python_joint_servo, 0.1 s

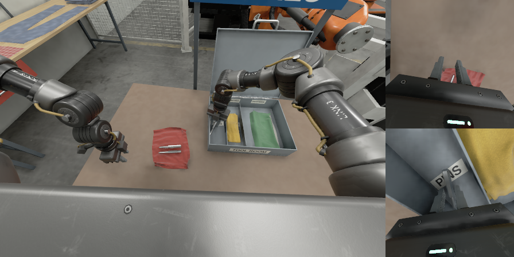R joints 88 6 -126 71 -54 15 3, 555 -112 850, -10 5 -99, -42 -91 0, 24. L joints 108 41 -143 144 -52 -22 95, 311 308 941, 0 -1 -100, 99 11 0, 29. Torso joints 810. Base. Head 2 58. Camera 119 3 1491, 53 2 -85, 4 -100 0
right.servo_j([1.530, 0.109, -2.197, 1.245, -0.945, 0.260, 0.059])
right.gripper.move(0.024)
left.servo_j([1.883, 0.719, -2.494, 2.513, -0.910, -0.392, 1.656])
left.gripper.move(0.029)
torso.move(0.810)
base.move(0.000, 0.000, 0.000)
head.move(0.036, 1.013)

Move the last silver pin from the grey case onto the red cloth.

right.servo_j([1.521, 0.107, -2.202, 1.240, -0.940, 0.249, 0.054])
head.move(0.038, 1.013)
